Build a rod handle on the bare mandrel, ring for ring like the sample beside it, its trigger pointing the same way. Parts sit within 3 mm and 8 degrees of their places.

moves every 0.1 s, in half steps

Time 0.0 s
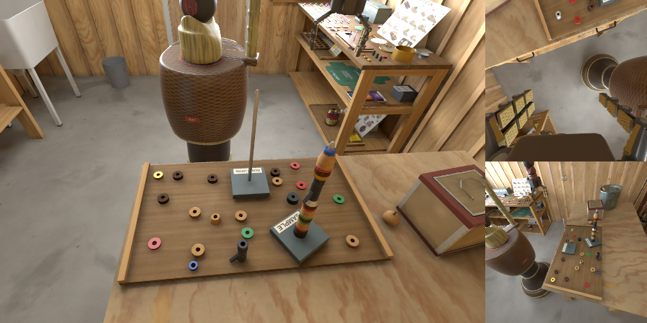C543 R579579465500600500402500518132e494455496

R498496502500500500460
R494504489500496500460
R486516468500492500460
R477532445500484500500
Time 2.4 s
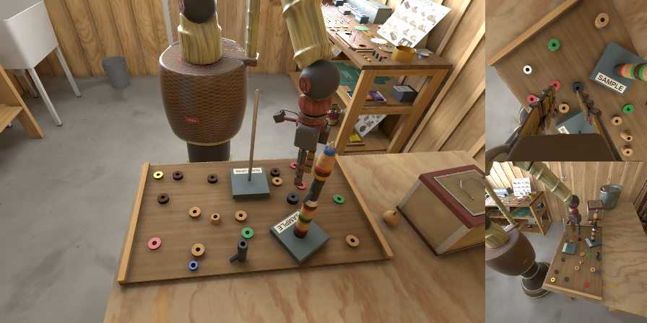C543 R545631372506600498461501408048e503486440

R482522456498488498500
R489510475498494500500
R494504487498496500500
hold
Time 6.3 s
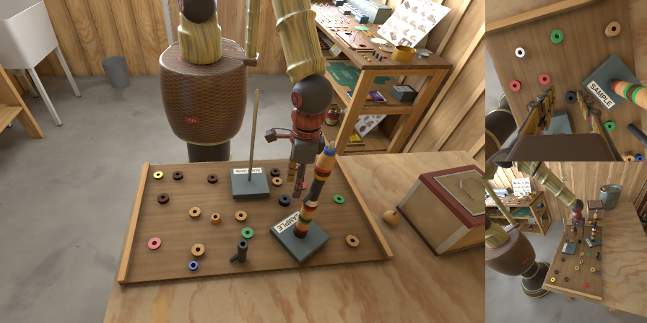C543 R542634367507600500490500400048e502491434

hold
hold
R484494500
R471492496500500498500
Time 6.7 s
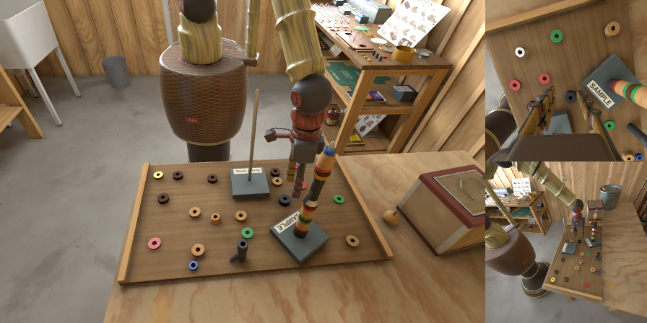C543 R541634367507600499490500401048e501491434

R469494494
R475496495
R486500498
R494500499
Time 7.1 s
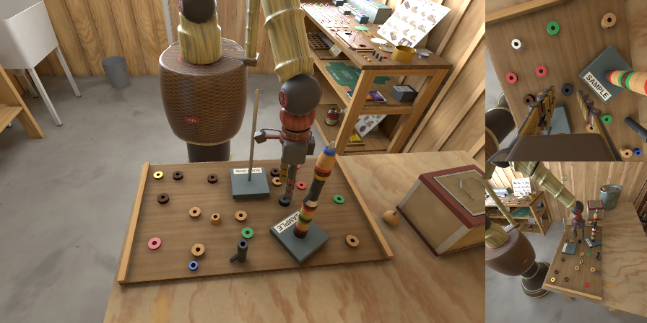C543 R536634365508600500490500400048e498490433

R496498501
hold
hold
R498496502
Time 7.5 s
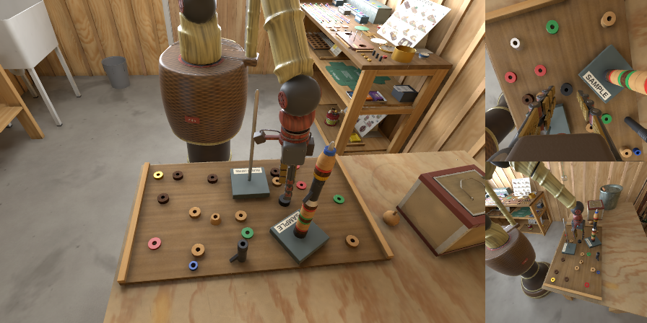C543 R535634365507600499490500400048e498490433

R498498502500498500500
R498508502500492500500
R498518502500488500500
R498530502500488500500
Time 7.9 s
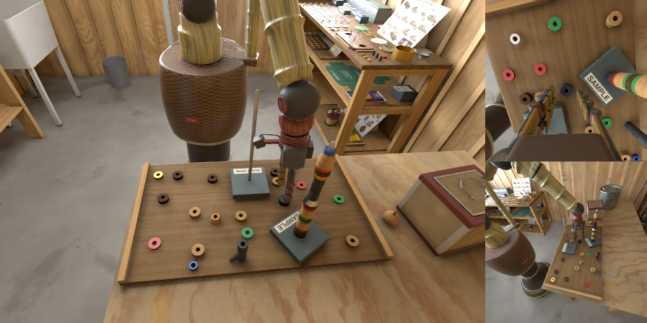C543 R535637365507600500496500400048e498492432

R498536502498492500500
R498532502498496500500
R498520502500498500480
R498510502
